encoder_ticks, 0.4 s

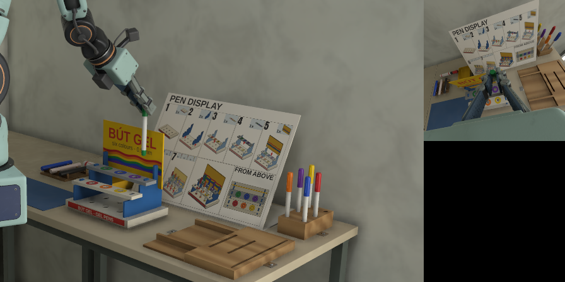R joints -29 17 12 130 54 -20 138, 494 306 265, 68 27 -68, 37 -93 0, 11. Torso joints 417. Base. Camera -196 -1159 567, 50 84 -23, 86 -50 5
1717,2238,2186,3524,2667,1819,3622,11,417,0,0,2048

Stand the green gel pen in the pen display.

1575,2304,2198,3432,2912,1738,3478,0,417,0,0,2048
